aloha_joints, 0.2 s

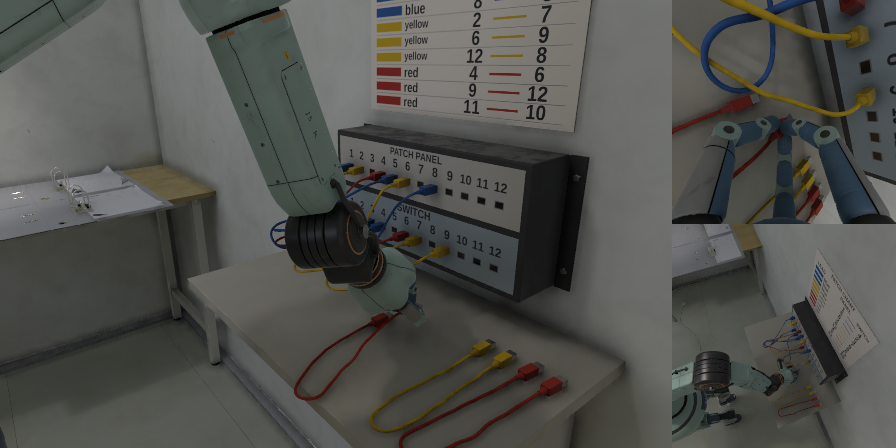R joints 14 44 111 -43 -34 78, 596 -61 49, 71 20 -68, 56 -74 37, 7, tips 0 -14 145, 4 2 145, -13 8 146. Torso joints 284. Base. Camera 126 -531 414, 55 76 -34, 80 -59 -3
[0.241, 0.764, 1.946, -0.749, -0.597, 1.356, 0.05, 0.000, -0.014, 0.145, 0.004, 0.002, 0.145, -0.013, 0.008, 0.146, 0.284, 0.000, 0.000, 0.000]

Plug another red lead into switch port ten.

[0.242, 0.725, 1.958, -0.779, -0.577, 1.391, 0.00, 0.000, -0.010, 0.143, 0.001, 0.000, 0.143, -0.006, 0.004, 0.142, 0.284, 0.000, 0.000, 0.000]
